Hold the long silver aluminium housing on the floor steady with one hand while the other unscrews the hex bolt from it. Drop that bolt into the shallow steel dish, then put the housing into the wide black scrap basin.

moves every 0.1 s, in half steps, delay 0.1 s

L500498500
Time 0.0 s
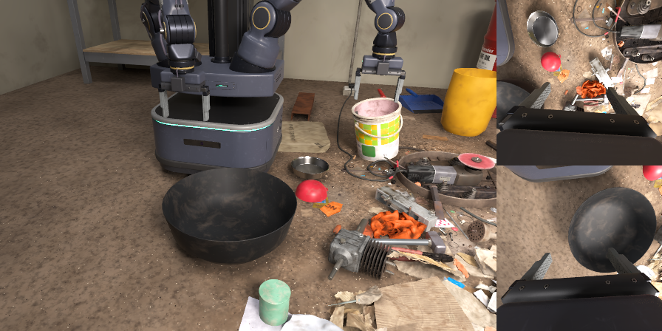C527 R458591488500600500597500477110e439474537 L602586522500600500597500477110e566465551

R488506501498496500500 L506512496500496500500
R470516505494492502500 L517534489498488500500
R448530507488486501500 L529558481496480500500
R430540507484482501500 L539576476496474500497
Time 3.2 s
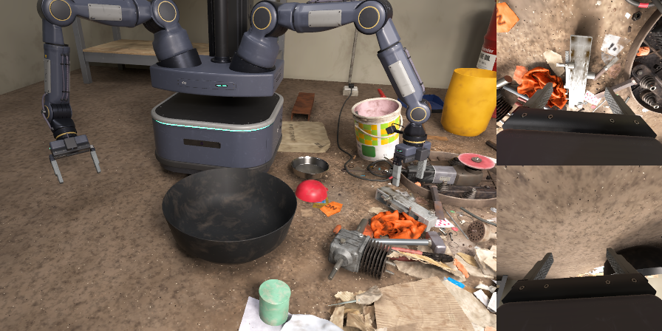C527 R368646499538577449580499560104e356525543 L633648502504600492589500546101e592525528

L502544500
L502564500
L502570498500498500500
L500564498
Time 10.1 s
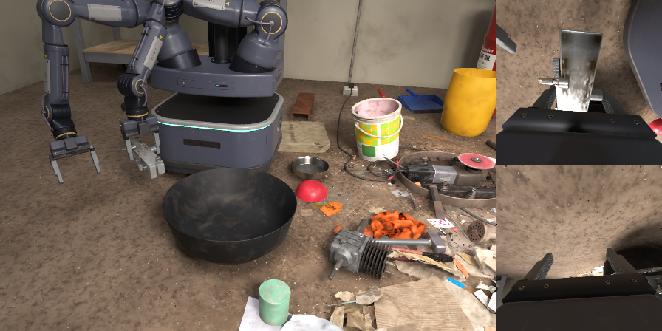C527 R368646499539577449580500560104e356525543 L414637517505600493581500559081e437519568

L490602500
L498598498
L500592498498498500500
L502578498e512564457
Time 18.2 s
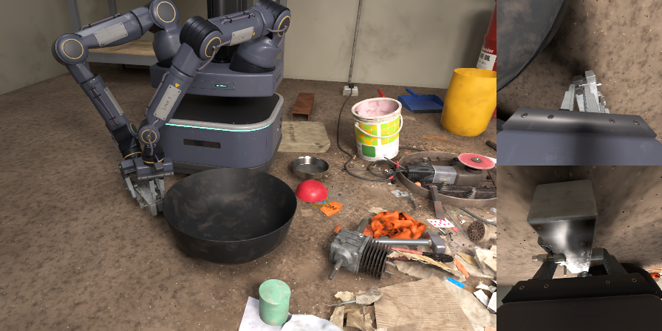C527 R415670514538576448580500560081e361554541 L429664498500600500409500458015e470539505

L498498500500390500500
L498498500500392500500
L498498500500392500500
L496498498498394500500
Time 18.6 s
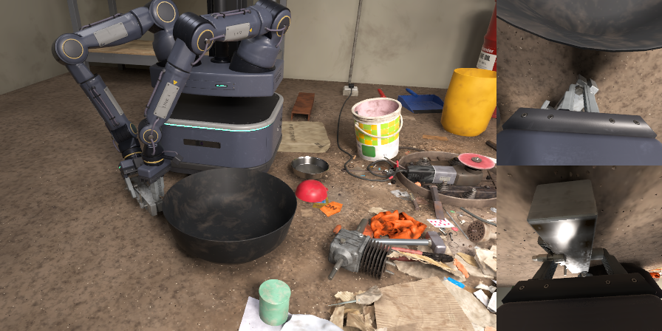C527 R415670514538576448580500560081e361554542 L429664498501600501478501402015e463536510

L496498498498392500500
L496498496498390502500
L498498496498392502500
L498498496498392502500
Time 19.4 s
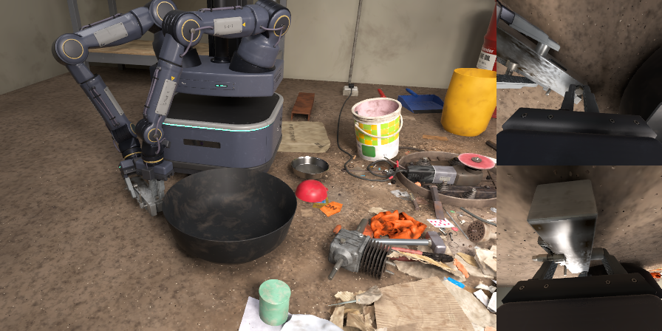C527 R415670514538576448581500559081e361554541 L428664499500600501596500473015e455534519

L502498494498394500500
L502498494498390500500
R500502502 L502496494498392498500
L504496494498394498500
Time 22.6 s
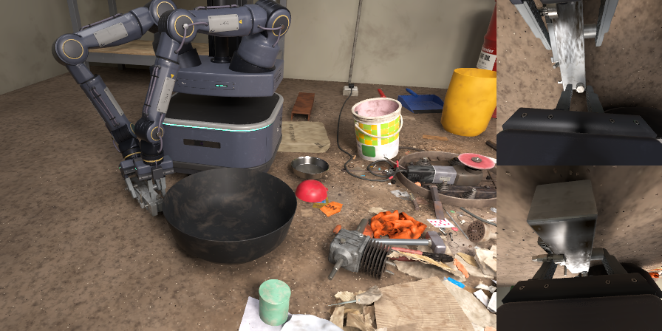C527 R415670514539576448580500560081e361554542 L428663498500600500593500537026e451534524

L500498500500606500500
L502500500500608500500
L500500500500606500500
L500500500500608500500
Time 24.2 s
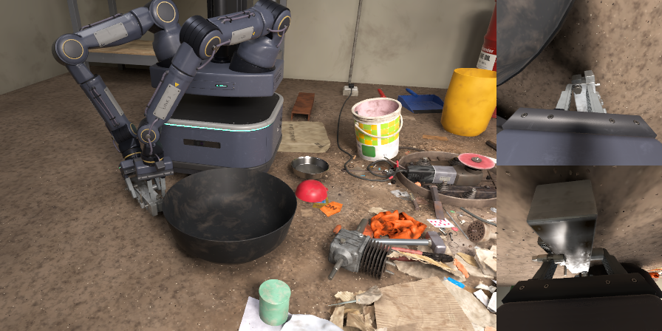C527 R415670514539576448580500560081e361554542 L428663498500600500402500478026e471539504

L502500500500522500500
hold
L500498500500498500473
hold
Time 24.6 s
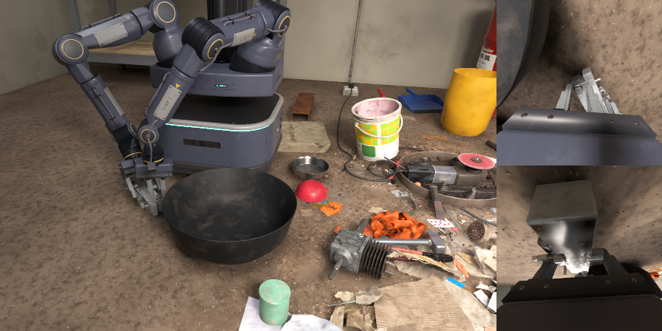C527 R415670514539576448580500560081e361554542 L429663498500600500401500488026e471539504

hold
hold
hold
L498498500500500502500
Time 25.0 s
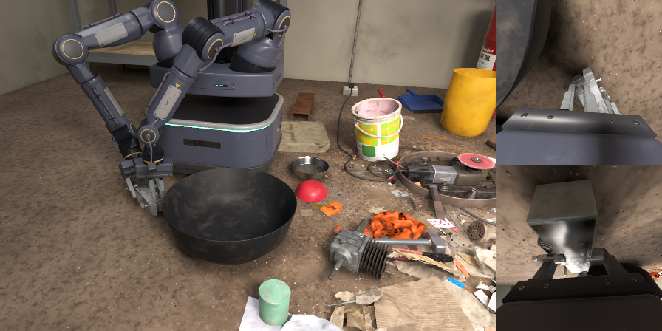C527 R415670514539576448580500560081e361554542 L429663498501600500401501487016e471539504

L498498500500494502500
L498498500500456502500
L498498500500414500500
L498498500500398500500
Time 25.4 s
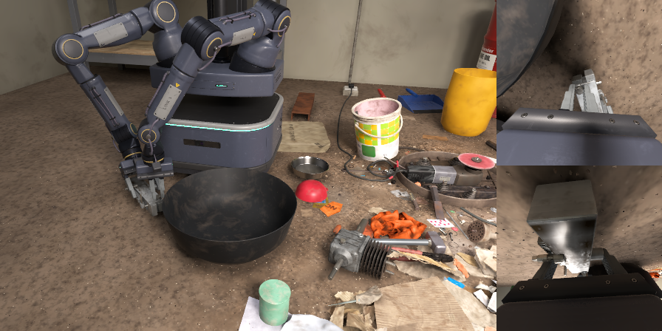C527 R415670514539576448580500560081e361554542 L429663498500600500406500466015e470539504

L498498500498392502500
L498498500498390502500
L496498500500390500500
L496498500500394500500
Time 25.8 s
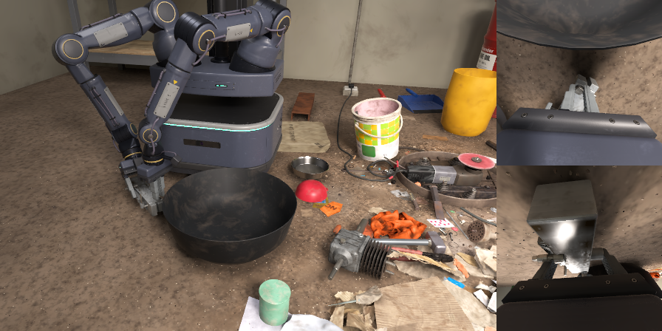C527 R415670514538576448580500560081e361554542 L429663498501600500459500409015e465536508

L496498498498392502500
L496498498498390502500
L496498498498390502500
L498498498498392502500
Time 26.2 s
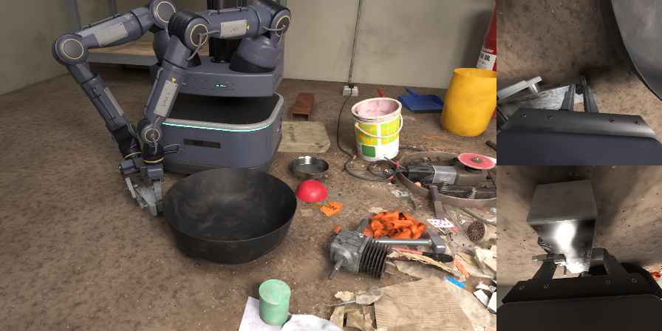C527 R415670514538576448581500559081e361554542 L429663499501600501537500407015e461535513

L498498496498390500500
L498498496498392500500
L498498496498390500500
L500498496498390500500
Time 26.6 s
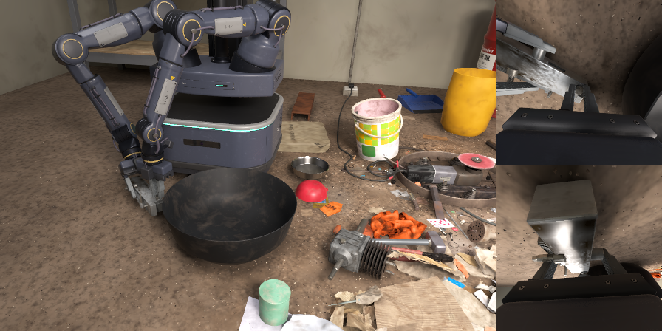C527 R415670514538576448581500559081e361554541 L428663499500600501593500462015e456534518

L500498494498392500500
L500498494498392500500
L502498494498392500500
L502498494498390500500
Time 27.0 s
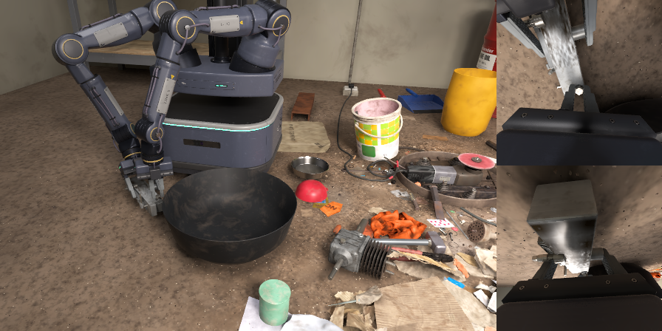C527 R415670514538576448581500559081e361554541 L428663499500600501591500541015e452534523

L504496494498392498500
L504496496498390498500
L504494496498392498500
L504494496498390498500
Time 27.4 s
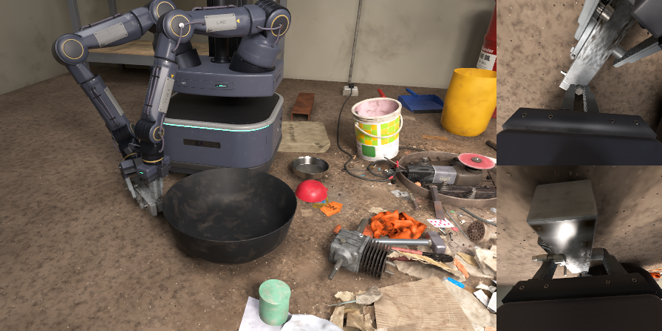C527 R415670514538576448580500559081e361554541 L428663499499600501534500594015e448535528

L504492496498390498500
L504492496498392498500
L502492496498398500500
L502490496500436500500
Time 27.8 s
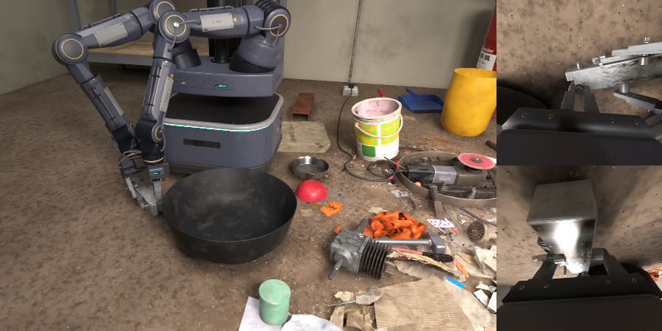C527 R415670514539576449580500560081e361554541 L428663498500600500456500590015e445537535

hold
L502492498
hold
L502492498498500500511
hold
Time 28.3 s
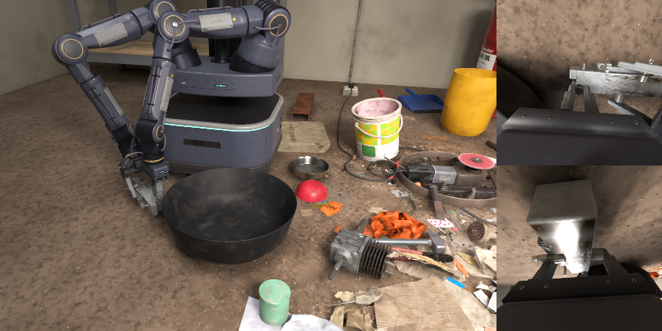C527 R415670514539576448580500560081e361554542 L428663498500600500440499580015e444538537

hold
L500492498500500498500
R498502500
L502500500500500500500
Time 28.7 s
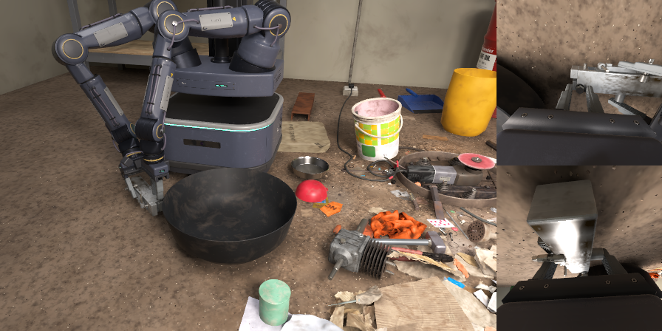C527 R415670514539576448580500560081e361554542 L428662498500600500440500580026e444537537

L502500500500508500500
L500500500500544500500
L500500500500584500500
L500500500500602500500
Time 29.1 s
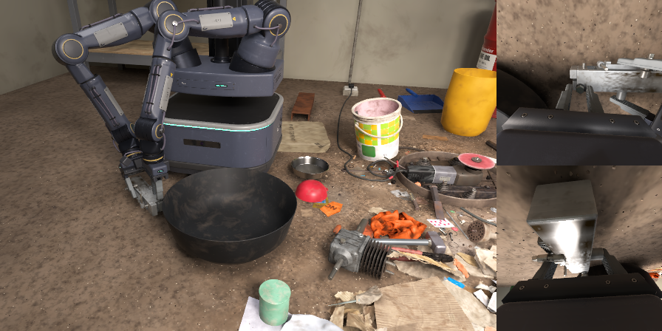C527 R415670514539576448580500560081e361554542 L428662498500600500452500588026e444537536

L500498500500608500500
L500498500500606500500
L500498500502606500500
L500500500502606500500
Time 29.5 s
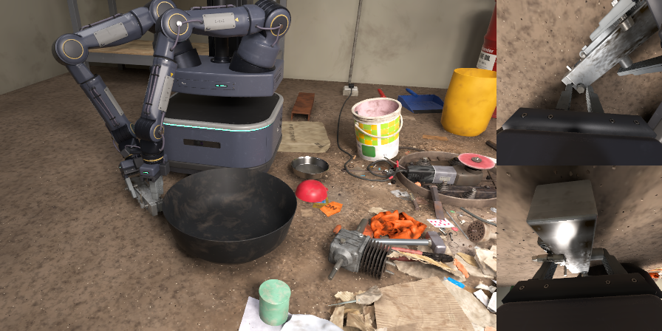C527 R415670514539576448580500560081e361554542 L428662498500600500528500596026e447535530

L500500500500606500500
L500498500500606502500
L500498500500606500500
L500500500500606500500
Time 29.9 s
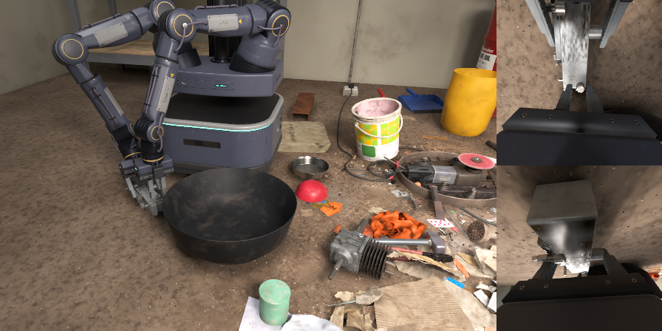C527 R415670514539576448580500560081e361554542 L428662498500600500589500546026e451533524

L500500502500608500500
L502500500500608500500
L500500500500606500500
L500498500500606500500
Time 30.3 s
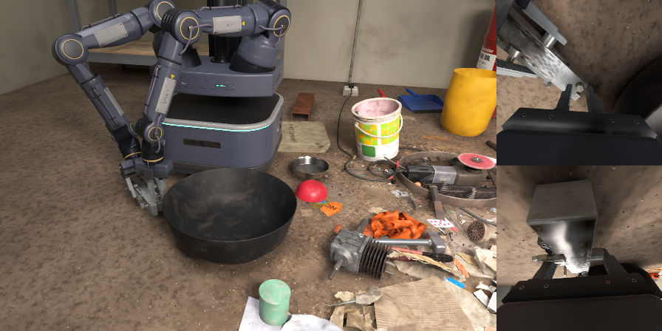C527 R415670514539576448580500560081e361554542 L429663498500600500591500459026e456533517

L500498500500606500500
L500500500500608500500
L500500500500608500500
L500500500500606500500
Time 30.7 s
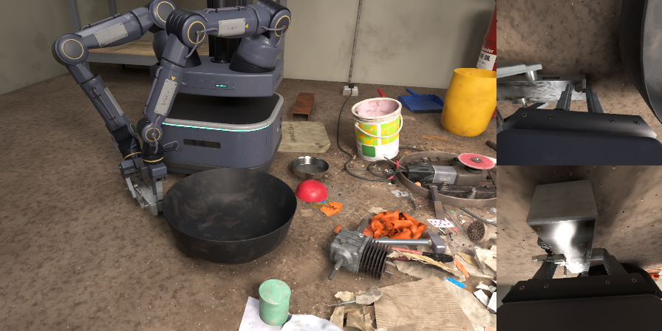C527 R415670514539576448580500560081e361554542 L428663498500600500543500410026e460534514

L502500500500606500500
L502500500500606500500
L500498500500606500500
L500498500500608500500
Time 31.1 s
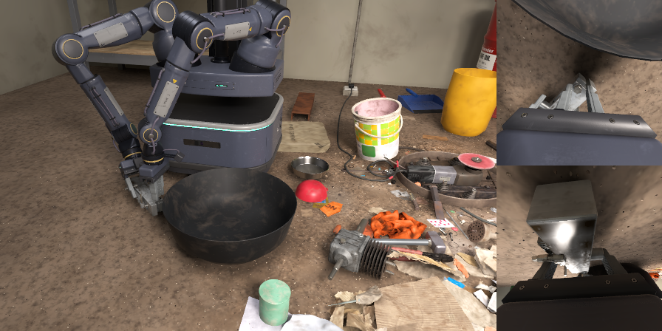C527 R415670514539576448580500560081e361554542 L428663498500600500465500406026e465536509

L500500500500606500500
L500500500500608500500
L500500500500600500500
L502500502500564500500
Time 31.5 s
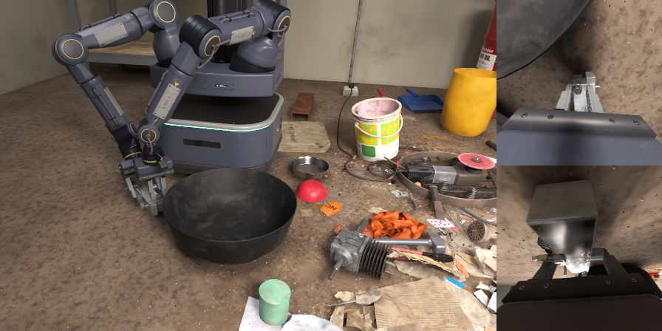C527 R415670514539576448580500560081e361554542 L428663498500600500408500461026e470538505

hold
L500498500
L500498500500500500473
hold
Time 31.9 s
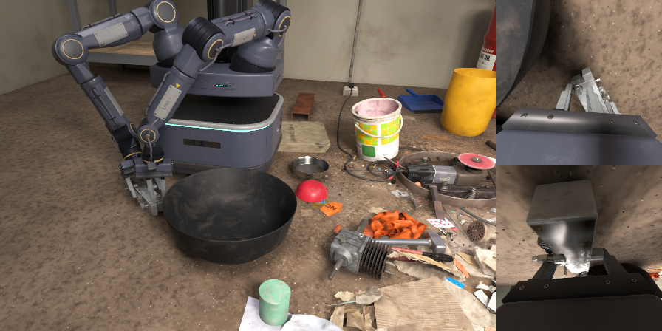C527 R415670514539576448580500560081e361554542 L428663498500600500401500488026e471539504

hold
hold
hold
L498498500
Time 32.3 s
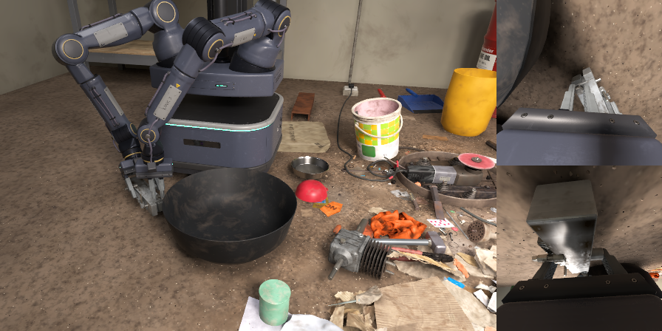C527 R415670514539576448580500560081e361554542 L429663498501600500401501488016e471539504

L498498500500492502500
L498498500500454502500
L498498500500414500500
L498498500498396500500
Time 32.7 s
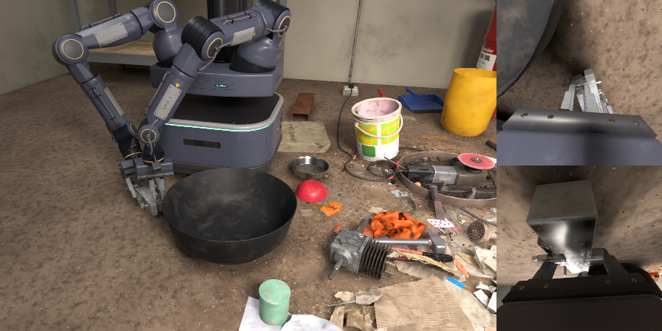C527 R415670514539576448580500560081e361554542 L429663498501600500406501466015e471539504

L496498500498392502500
L496498500500392502500
L496498500500392502500
L496498498498392502500
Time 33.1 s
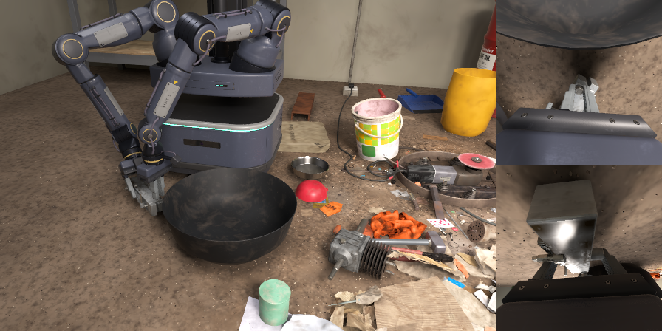C527 R415670514538576448580500560081e361554541 L429663498501600501459501409015e466536508

L496498498498392502500
R500502500500498500500 L496498498498390502500
L496498498498392502500
L496498496498392502500
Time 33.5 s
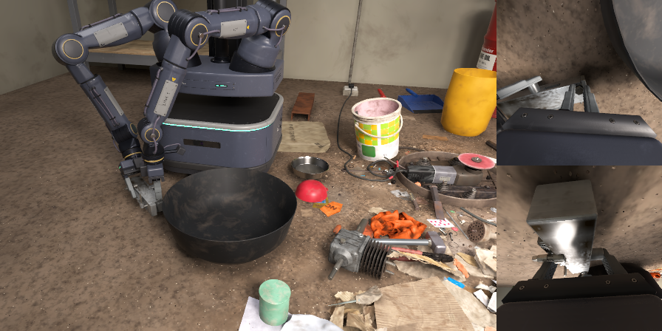C527 R415670514538576448581500559081e361554541 L429663499500600500547500412015e459534514

L496498496498394500500
L498498494498392500500
L498498494498392502500
L498498494498390502500
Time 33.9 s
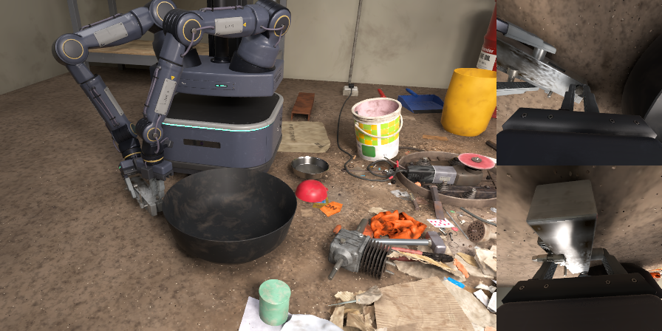C527 R415670514538576448581500559081e361554542 L428663499500600501596500473015e455533519

L500498492498394500500
L500498492498390500500
L502498492498390500500
L502498494498392500500
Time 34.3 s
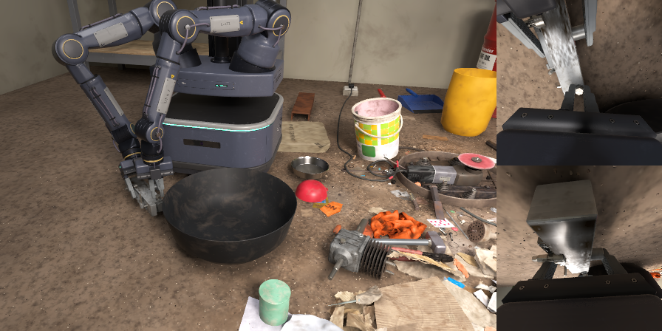C527 R415670514538576448581500559081e361554542 L428663499499600501587500549015e451534524

L502496494498390498500
L504496494498392498500
L504494496498392498500
L504494496498392498500
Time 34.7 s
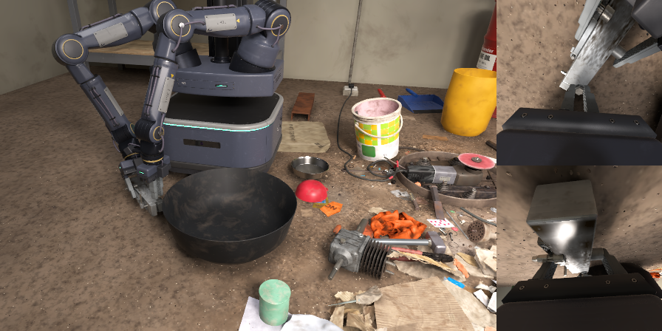C527 R415670514539576448580500560081e361554542 L428663499499600501534499594015e448535528

R498502502 L504492496498392498500
L502492496498392498500
L502490496498400500500
L502490498500434500500
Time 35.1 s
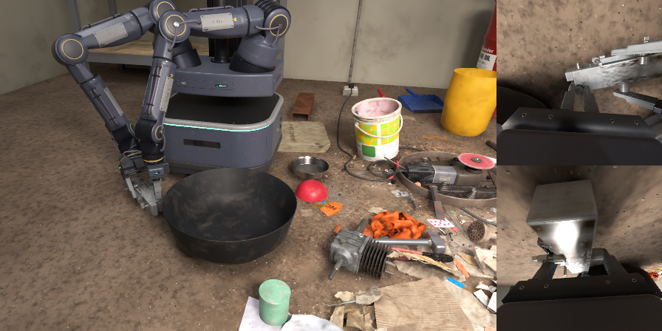C527 R415670514539576448580500560081e361554542 L428663498500600500449500586015e444537536

hold
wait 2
L500492498500500500511
hold
hold
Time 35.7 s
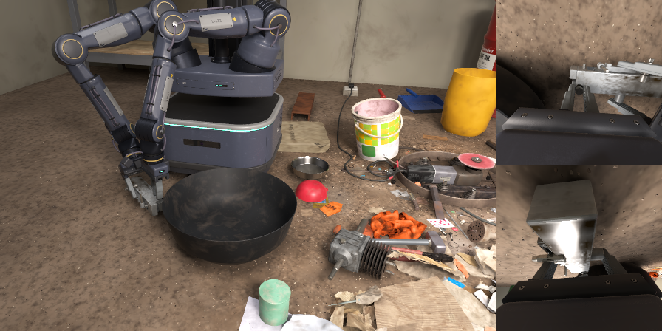C527 R415670514539576448580500560081e360554542 L428663498500600500440499580015e444537537

hold
hold
hold
L502500500500524500500
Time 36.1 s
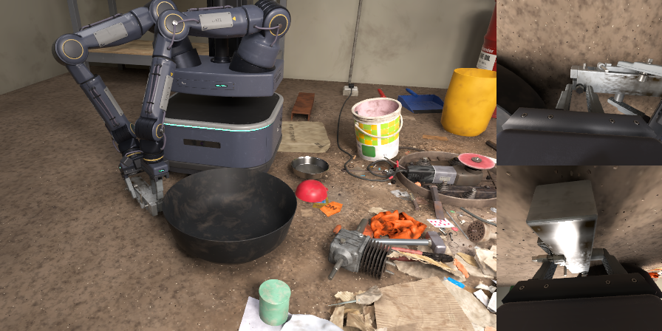C527 R415670514539576448580500560081e361554542 L428662498500600500440500580026e444537537

L502500500500566500500
L500500500500598500500
L498500500500608500500
L500500500500608500500
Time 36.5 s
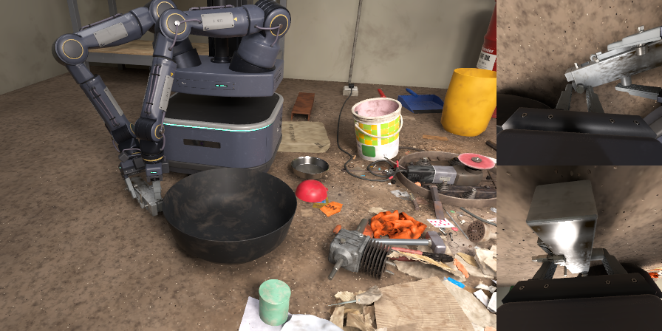C527 R415670514539576448580500560081e361554542 L428662498500600500489500599026e445536534

L500498500500606502500
L500498500500608500500
L500500500500606500500
L500500500500606500500
